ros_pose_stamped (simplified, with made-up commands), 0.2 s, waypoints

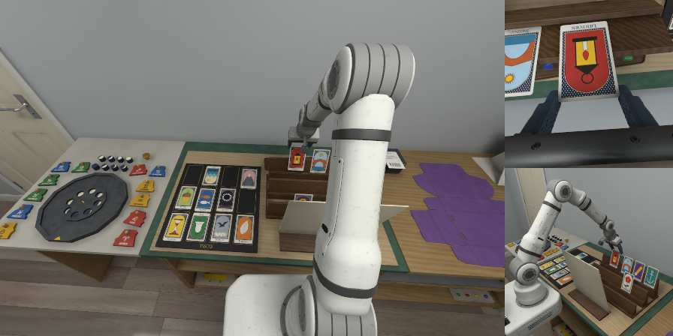R 670 -50 204, 37 -2 -93, 7 100 0, 70. Base. Head 0 48. Camera 2 149 804, 67 0 -74, 0 -100 0
pose: {position: {x: 0.6698, y: -0.0504, z: 0.2037}, orientation: {x: 0.033, y: 0.981, z: -0.004, w: 0.191}}
gripper: {position: 0.0698}
base: {forward: 0.0000, left: 0.0000, turn_left: 0.000}
head: {pan: -0.001, tilt: 0.838}

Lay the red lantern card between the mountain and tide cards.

pose: {position: {x: 0.6700, y: -0.0037, z: 0.1996}, orientation: {x: 0.033, y: 0.989, z: -0.003, w: 0.146}}
gripper: {position: 0.0688}
head: {pan: 0.001, tilt: 0.836}
